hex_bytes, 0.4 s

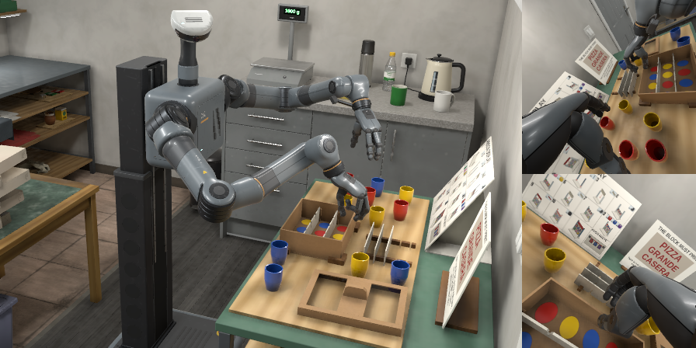R 301 765 1615, -2 100 4, 94 3 -33, 25, tips 17 26 123, 25 68 125, 6 67 124, -13 40 66. L 374 666 1904, -1 100 0, -44 -1 90, 96, tips 17 13 122, 29 -106 123, 6 -107 125, -13 -40 67. Base. Camera 878, 2 37 93, 100 -5 0

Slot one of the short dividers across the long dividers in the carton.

810C4080D7CC7C27E2BEC800800800800800800800800800800800800800800800800800800000800800800800800800800800800800800800800800800
